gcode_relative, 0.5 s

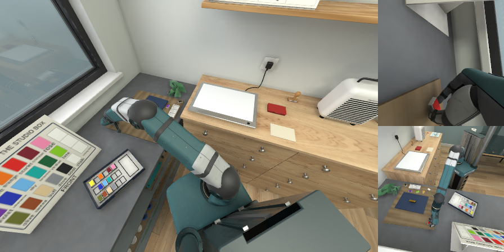R 681 421 24, 50 -21 -84, 30 95 -6, 7, tips 15 31 124, 15 62 125, 6 44 73. Base. Camera 8 146 710, 54 -22 -81, -37 -93 0

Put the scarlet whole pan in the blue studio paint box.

G91 G1 X-1.5 Y-0.3 Z-0.1 A-4.4 B-13.5 C9.9 S8.5
M100 (thumb) -0.1 -3.0 -0.1
M100 (index) 0.0 3.7 0.6
